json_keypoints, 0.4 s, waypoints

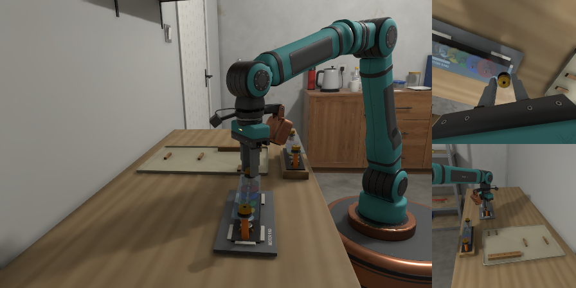R 711 359 886, 0 0 -100, 29 -96 0, 32. Camera 871 1058 1160, -10 -96 -27, -99 12 -5
{"arm": {"points": [711.2, 358.9, 1005.7, 703.7, 383.9, 885.7, 719.0, 334.1, 885.7]}}

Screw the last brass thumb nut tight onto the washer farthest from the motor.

{"arm": {"points": [711.6, 359.5, 1006.1, 708.6, 369.0, 886.1, 714.6, 349.9, 886.1]}}
